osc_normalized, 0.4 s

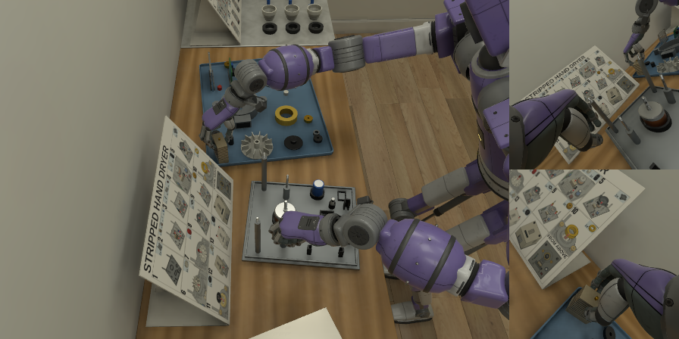R 726 -78 73, 0 0 -100, 94 35 0, 25, tips 15 27 124, 24 67 125, 6 67 125, -10 40 60. L 551 282 133, 24 -9 -97, -91 33 -26, 12, tips 15 -33 125, 23 -60 126, 6 -61 125, -10 -40 66. Base. Camera 615 801 1027, 1 -63 -78, -100 0 -1

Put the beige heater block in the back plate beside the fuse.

[-0.001, 0.001, 0.357, 0.000, 0.000, 0.000, 0.80, 0.000, 0.000, 0.000, 0.000, 0.000, 0.000, 0.000, 0.000, 0.000, 0.000, 0.006, -0.010, 0.000, 0.000, 0.000, 0.000, 0.000, 0.000, 0.74, 0.000, 0.000, 0.000, 0.000, 0.000, 0.000, 0.000, 0.000, 0.000, 0.000, 0.000, 0.000, 0.000, 0.000, 0.000]
